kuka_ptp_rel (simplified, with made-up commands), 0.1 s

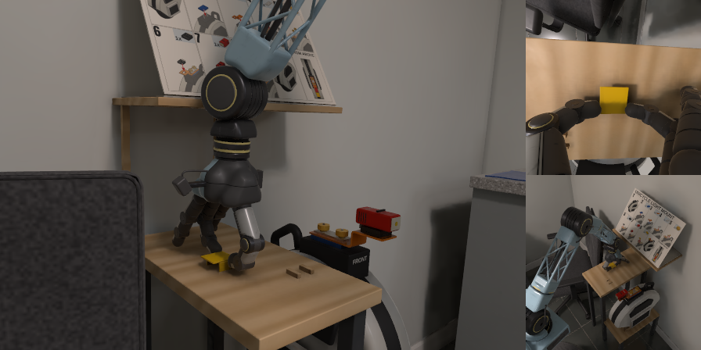R joints -5 45 2 101 -4 30 23, 751 73 812, 6 -1 -100, 97 -23 6, 35, tips 0 -30 158, 30 112 167, 0 28 159, -30 112 167. Torso joints 487. Base. Camera 307 559 1059, 60 -79 -15, -79 -61 3

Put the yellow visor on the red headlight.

GRIP(20.3)
SET_index({index_x 0.0, index_y -2.1, index_z 1.6})
SET_ring({ring_x 0.0, ring_y -2.5, ring_z 1.9})
